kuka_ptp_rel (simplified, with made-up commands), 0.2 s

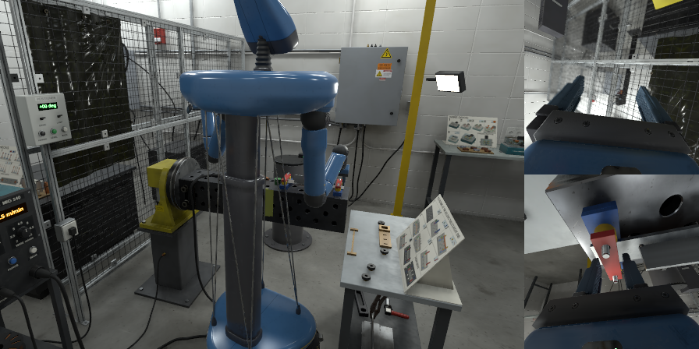R joints 2 2 123 7 -99 -13, 512 -201 206, 44 11 -89, -24 97 0, 39. L joints 60 35 135 1 -105 0, 346 677 551, 46 78 -42, -86 50 0, 94. Torso joints 650. Base. Camera -1107 -709 791, 81 50 -31, 53 -85 1

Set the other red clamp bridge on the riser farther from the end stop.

R: PTP_REL {A1 -0.06, A2 0.33, A3 0.64, A4 -0.04, A5 -0.85, A6 0.13}
R: GRIP(58.5)
L: PTP_REL {A1 0.06, A2 -0.01, A3 0.03, A4 0.06, A5 -0.01, A6 0.01}
